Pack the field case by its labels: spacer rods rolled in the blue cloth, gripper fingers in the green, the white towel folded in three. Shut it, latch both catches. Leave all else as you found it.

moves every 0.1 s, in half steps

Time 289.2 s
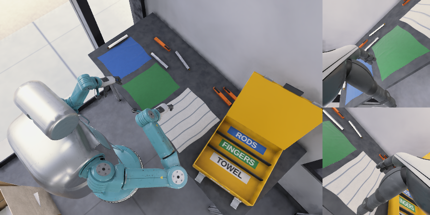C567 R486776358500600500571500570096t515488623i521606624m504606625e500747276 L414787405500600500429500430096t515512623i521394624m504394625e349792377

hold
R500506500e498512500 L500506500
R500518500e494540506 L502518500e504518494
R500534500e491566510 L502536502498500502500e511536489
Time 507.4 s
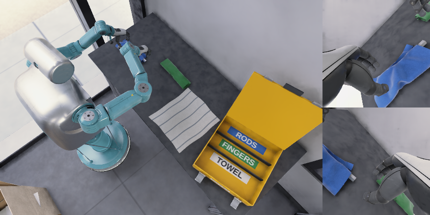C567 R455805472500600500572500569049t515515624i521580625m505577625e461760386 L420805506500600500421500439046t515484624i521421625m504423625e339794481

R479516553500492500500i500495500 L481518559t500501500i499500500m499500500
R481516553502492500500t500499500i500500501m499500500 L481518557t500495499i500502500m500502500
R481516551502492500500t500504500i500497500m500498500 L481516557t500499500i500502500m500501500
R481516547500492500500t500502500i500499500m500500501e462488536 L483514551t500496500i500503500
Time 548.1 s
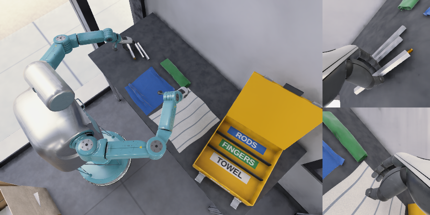C567 R515808398500600500568499573030t515524625i521569625m504569625e480755309 L427825506500600500412500453015t515462624i522433626m504431624e337766473

L514452467
L520464459500496500500
L527480451498496500500
L531490446498494500500
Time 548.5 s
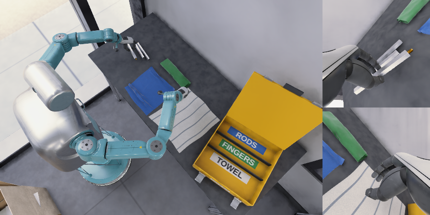C567 R515808398500600500568499573030t515524625i521569625m504569625e480755309 L431817498500600500413500451015t515462624i522433626m504431624e338764473

L533498444500494500500
L533500442500494500500e528502496
L533500444500492500500
L533498444500492500500
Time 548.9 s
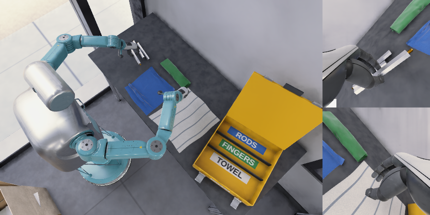C567 R515808398500600500568499573030t515524625i521569625m504569625e480755309 L438817485500600500416500446015t515462624i522433626m504431624e344765472

L533498442500494500500
L533500444500494500500
L533500444500492500500
L533500444500492500500
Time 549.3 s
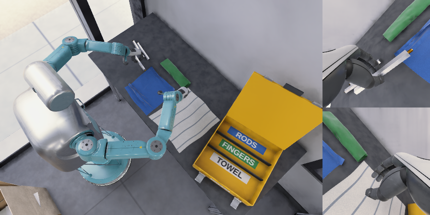C567 R515808398500600500568499573030t515524625i521569625m504569625e480755309 L444817475500600500418500442015t515462624i522433626m504431624e352767469

L533498444500494500500
L533500442500494500500t504487495e545502481
L533500442500492500500e545500479
L535498444500492500500
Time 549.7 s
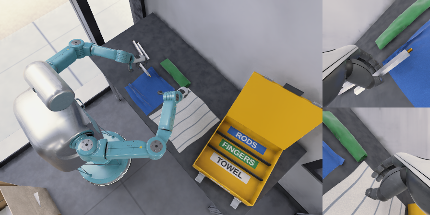C567 R515808398500600500568499573030t515524625i521569625m504569625e480755309 L451817462500600500422500438015t515462624i522433626m504431624e362768465

L535498444500494500500
L533500444500494500500
L531502444500492500500
L531504446500494498500
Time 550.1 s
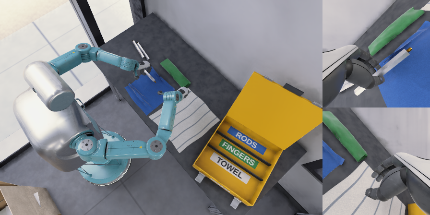C567 R515808398500600500568499573030t515524625i521569625m504569625e480755309 L459817448500600500426500433015t516463624i522433626m504432624e372770458

L531510446500496498500
L531518450500496500500
L527524455e534506466
L522526463e526504471
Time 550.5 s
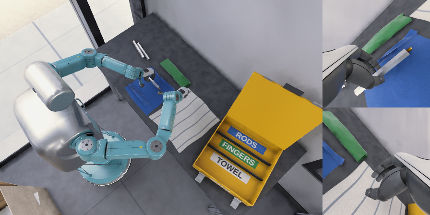C567 R515808398500600500568499573030t515524625i521569625m504569625e480755309 L466821437500600500428500431015t516463624i522433626m504432624e380772450

L515522475
L509516482
L505508490
hold
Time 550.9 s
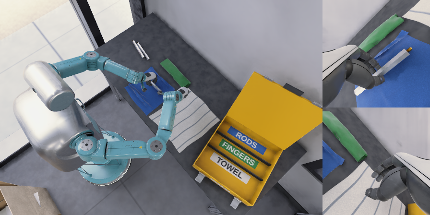C567 R515808398500600500568499573030t515524625i521569625m504569625e480755309 L468825433500600500428500431015t516463624i522433626m504432624e382773446

hold
Lt502487495
hold
L500502500
L502506500
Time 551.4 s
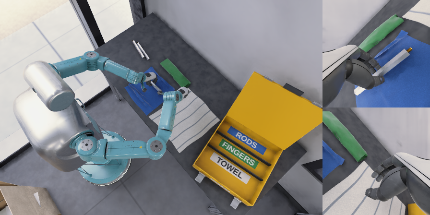C567 R515808398500600500568499573030t515524625i521569625m504569625e480755309 L468825433500600500428500431015t516463624i522433626m504432624e382773446

L502510498
L500512498502500500500
L500512498
L500512500
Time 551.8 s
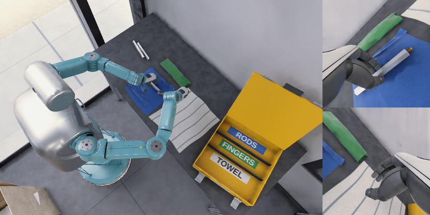C567 R515808398500600500568499573030t515524625i521569625m504569625e480755309 L468827433500600500428500431015t515463624i522433626m504432624e383774445

L500508500
L500506500
hold
hold
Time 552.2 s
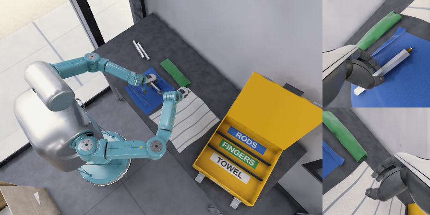C567 R515808398500600500568499573030t515524625i521569625m504569625e480755309 L468829433500600500428500431015t515463624i522433626m504432624e383775444

hold
Lt501494498i499506498m500501499
L502498498t499500500i500501500m500501500
Lt500501500i500499500m500499500
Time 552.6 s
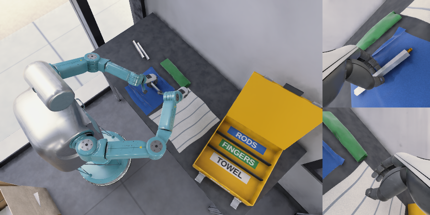C567 R515808398500600500568499573030t515524625i521569625m504569625e480755309 L469829433500600500428500431016t515464624i522433625m504432624e383775444

Lt500501500i500498500m500498500
Lt501502500i500497500m500497500
L500500498498502500500t500507500i500495500m500495500
Lt500515500i500492500m500490501
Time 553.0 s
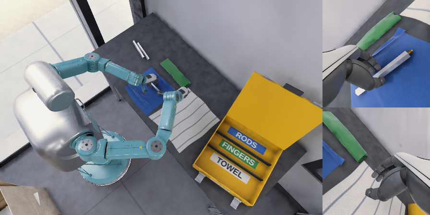C567 R515808398500600500568499573030t515524625i521569625m504569625e480755309 L469829432500600500427500432025t515468624i522429626m504427624e383775444

Li500495500m500493501
Lm500497501
Lt500504500i499501500m500502500
L498498502m500503500
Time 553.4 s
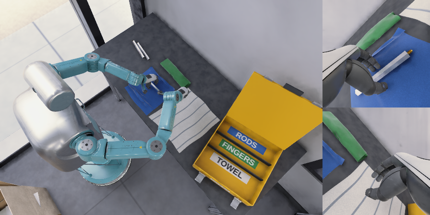C567 R515808398500600500568499573030t515524625i521569625m504569625e480755309 L469829432500600500427500432040t515479624i521425626m504423625e383775444

L496488504m500503500
L495472510t500501500
L489462525502498502500
L482456541
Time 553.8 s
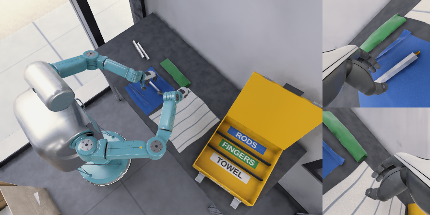C567 R515808398500600500568499573030t515524625i521569625m504569625e480755309 L467822436500600500427500431039t515480624i521426626m504425625e381773447

L477460555500500500500
L474470563500502500500e465480544
L474480567500504500500e461482542
L472490568500508500500e456488539
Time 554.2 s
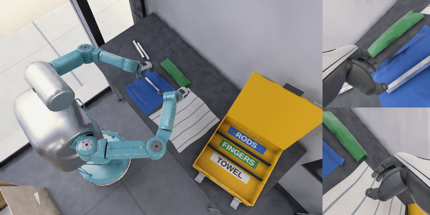C567 R515808398500600501568499573030t515524625i521569625m504569625e480755309 L461816450500600501426500433040t515480624i521426626m504425625e374769456

L470496570500510500500e454492535
L470498572500510500500e454492533
L472500572498510500500
L472500572500510500500
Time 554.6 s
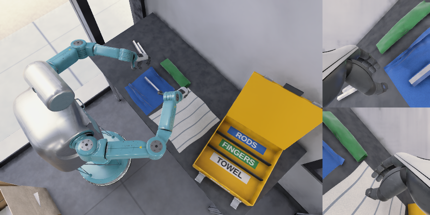C567 R515808398500600500568499573030t515524625i521569625m504569625e479755309 L455816466500600500421500439040t515480624i521426626m504425625e364767463

L472500572500510500500
L470500570500510500500
L470500570500508500500
L472500572500508500500
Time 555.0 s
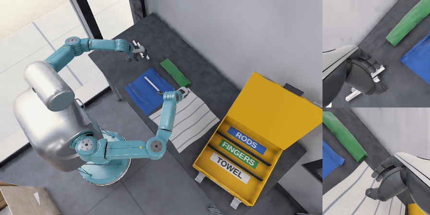C567 R515808398500600500568499573030t515524625i521569625m504569625e480755309 L449816481500600500417500445040t515480624i521426626m504425625e356766468

L472500572500510500500
L472500572500510500500e475486513
L470504570500510500500
L472506568500508500500
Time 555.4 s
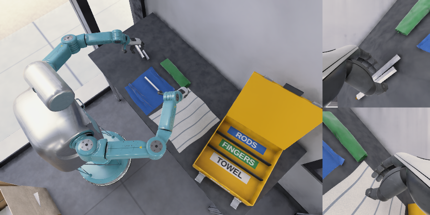C567 R515808398500600500568499573030t515524625i521569625m504569625e480755309 L443817497500600500413500451040t515480624i521426626m504425625e351764470

L474512561
L477518549500502500500
L482518537
L487514525
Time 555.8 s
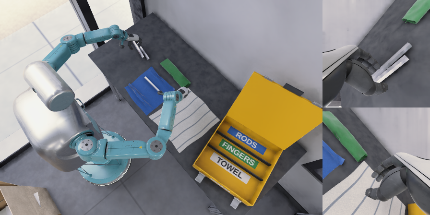C567 R515808398500600500568499573030t515524625i521569625m504569625e480755309 L438820507500600500412500453040t515480624i521426626m504425625e350765471

L493508512
hold
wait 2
L502508500
L502514500500502500500
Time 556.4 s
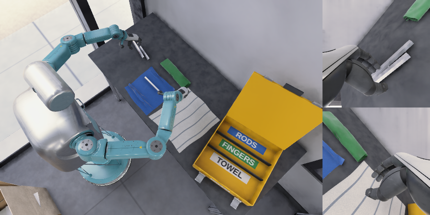C567 R515808398500600500568499573030t515524625i521569625m504569625e480755309 L438821507500600500412500452040t515480624i521426626m504425625e350765470

L500518500
L500518500
L502518500
L502518500
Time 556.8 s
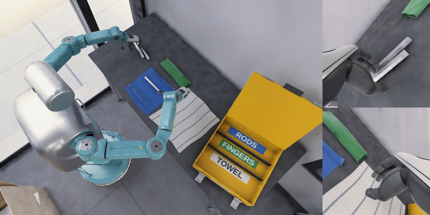C567 R515808398500600500568499573030t515524625i521569625m504569625e480755309 L438825508500600500412500453040t515480624i521426626m504425625e351767470

L500512500
hold
hold
L496504498
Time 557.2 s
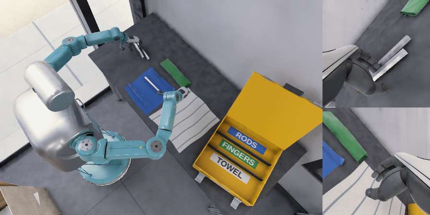C567 R515808398500600500568499573030t515524625i521569625m504569625e480755309 L438826507500600500412500453040t515480624i521426626m504425625e351768469

L494508498i501499500
L490510495
L488512495500500500500
L488514495500500500500
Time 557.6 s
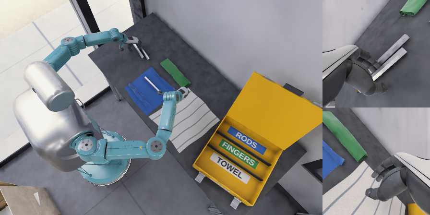C567 R515808398500600501568499573030t515524625i521569625m504569625e480755309 L436828507501600501412501453041t515480624i522424626m504425625e349768470

L488516495i500501499m500501500
L490508493
L490506493i499501500
L490506495
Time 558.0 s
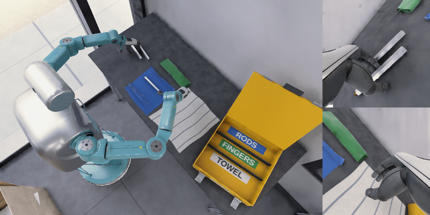C567 R515808398500600500568499573030t515524625i521569625m504569625e480755309 L434830505500600500412501453040t515480624i521425625m504426625e346769470

L490504495
Li500501500
L498500498
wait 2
L502500500t500498500i500503500m500503500
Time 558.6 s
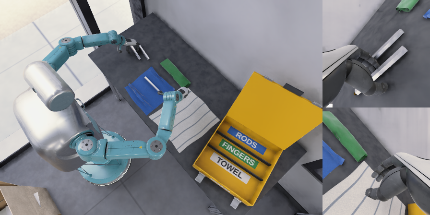C567 R515808398500600500568499573030t515524625i521569625m504569625e480755309 L433830505500600500412500453040t515480624i521426625m504426625e344769470

L504502502t500496500i500505500m500505500
Lm500505500
L502502502t500497500i500505500m500505500
Lt500497500i500505500m500505500
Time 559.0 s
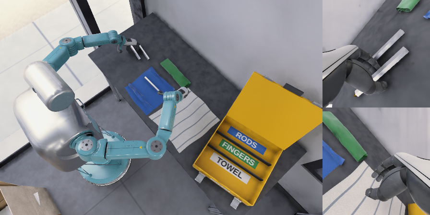C567 R515808398500600500568499573030t515524625i521569625m504569625e480755309 L434830505500600500412501453032t515477624i521430625m504431625e345770470

L500502500t500497500i500505500m500505500
Lt500497500i500505500m500505500
Lt500496500i500506500m500505500
Li500506500m500506500
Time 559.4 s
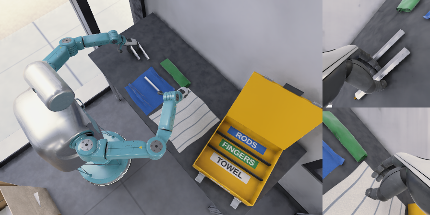C567 R515808398500600500568499573030t515524625i521569625m504569625e480755309 L434830505501600500412501453024t515474624i521435626m504436626e345770470

Lt500496501i500506500m500506500
Lt500496500i500507499m500506499
Lt500501500i500505499m500501499
Lt500494498m500502498
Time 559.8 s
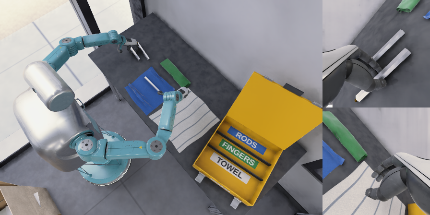C567 R515808398500600500568499573030t515524625i521569625m504569625e480755309 L434830505501600500412501453016t515472625i521440626m504441626e345769470

Lt501488496i500507497m500504498
Lt501482495i499510496m500505498
Lt501484495
L500500500m501505498
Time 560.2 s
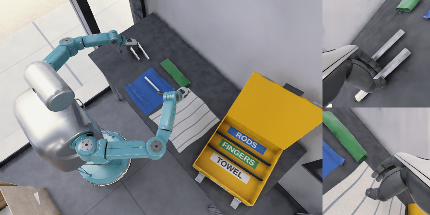C567 R515808398500600500568499573030t515524625i521569625m504569625e480755309 L434830505500600500412500453014t515471624i521441625m504441625e345770470

L500488498i500510497
L502474496500498502500t501485496e498482506
L505456488
L509448479
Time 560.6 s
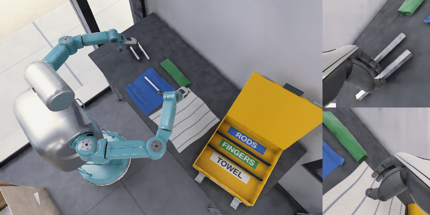C567 R515808398500600500568499573030t515524625i521569625m504569625e480755309 L434825504499600500412500452013t515470624i521442625m505442625e344767471

L512454469
L516464461500498500500
L521478451498496500500
L523488445498494500500
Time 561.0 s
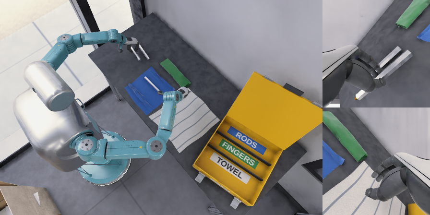C567 R515808398500600500568499573030t515524625i521569625m504569625e480755309 L438817496500600500413500451013t515470624i521442625m505442625e345765472

L525496443500492500500
L525500441500492500500
L526500439500494500500e524502493
L525498441500494500500t502485496m500506499
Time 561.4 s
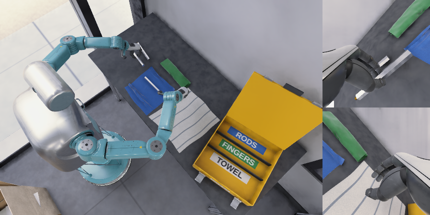C567 R515808398500600500568499573030t515524625i521569625m504569625e480755309 L443817483500600500416500446013t515470624i521442625m505442625e349766470

L527498442500492500500
L527498442500492502500
L525498441500494502500
L525498441500494500500
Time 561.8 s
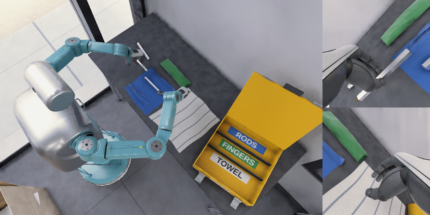C567 R515808398500600500568499573030t515524625i521569625m504569625e480755309 L448817470499600500419499442012t516470624i521442625m505442626e356767467

L525500443500492500500
L525500441500492500500
L525498441500494500500e537502480
L525498441500494500500e539500478
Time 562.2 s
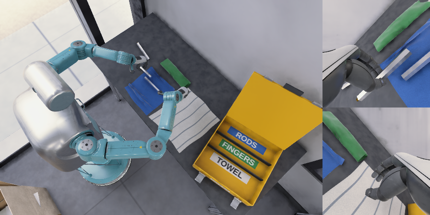C567 R515808398500600500568499573030t515524625i521569625m504569625e480755309 L453817459499600500422499438012t516470624i521442625m505442626e364769463

L525498441500492500500e542502474
L525498441500492500500
L527500443500494500500
L527502443500494500500
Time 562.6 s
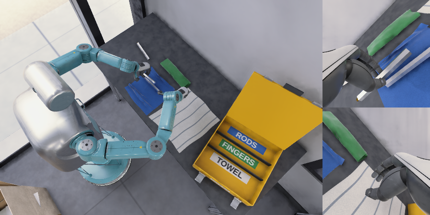C567 R515808398500600500568499573030t515524625i521569625m504569625e480755309 L459816445499600500426499433012t516470624i521442625m505442626e373770457

L525508443500494500500
L525514447
L525520455
L522520463
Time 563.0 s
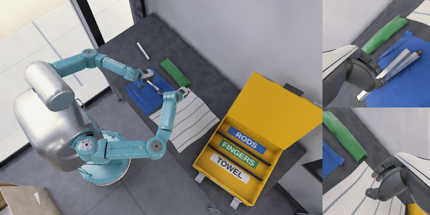C567 R515808398500600500568499573030t515524625i521569625m504569625e480755309 L465819434499600500427499431012t516470624i521442625m505442626e381772449

L516516471
L511510481e513498485
L507506490
hold
